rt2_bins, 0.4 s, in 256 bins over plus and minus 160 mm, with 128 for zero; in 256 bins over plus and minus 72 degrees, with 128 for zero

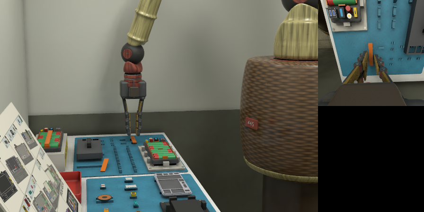R 414 -431 870, 0 0 -100, 97 -26 0, 19. Base. Camera 1009 1130 1270, -40 -90 -18, -91 41 0

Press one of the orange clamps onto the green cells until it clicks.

0 128 128 126 128 128 128 219 128 128 128
